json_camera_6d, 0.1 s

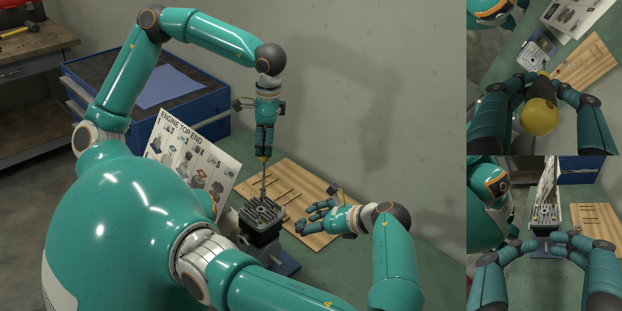R 169 149 1021, -59 10 80, 71 -41 57, 16, tips 0 -17 129, 12 16 130, -12 16 131. L 79 -20 1065, 0 79 61, 17 -60 78, 17, tips 0 17 145, 12 -18 146, -12 -16 146. Base. Camera 1017, 0 -80 -60
{"right": {"position": [0.169, 0.149, 1.021], "rotation": [-0.382, -0.908, -0.173, 0.710, -0.409, 0.573], "gripper": 0.016, "thumb": [0.000, -0.017, 0.129], "index": [0.012, 0.016, 0.130], "middle": [-0.012, 0.016, 0.131]}, "left": {"position": [0.079, -0.020, 1.065], "rotation": [-0.985, -0.103, 0.136, 0.171, -0.600, 0.781], "gripper": 0.017, "thumb": [0.000, 0.017, 0.145], "index": [0.012, -0.018, 0.146], "middle": [-0.012, -0.016, 0.146]}, "base": [0.000, 0.000, 0.000]}

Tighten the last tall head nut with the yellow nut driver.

{"right": {"position": [0.169, 0.149, 1.021], "rotation": [-0.382, -0.908, -0.173, 0.711, -0.408, 0.573], "gripper": 0.016, "thumb": [0.000, -0.018, 0.129], "index": [0.012, 0.016, 0.130], "middle": [-0.012, 0.016, 0.130]}, "left": {"position": [0.079, -0.020, 1.065], "rotation": [-0.987, -0.098, 0.129, 0.162, -0.601, 0.783], "gripper": 0.002, "thumb": [0.000, 0.002, 0.139], "index": [0.012, -0.005, 0.141], "middle": [-0.012, -0.004, 0.141]}, "base": [0.000, 0.000, 0.000]}
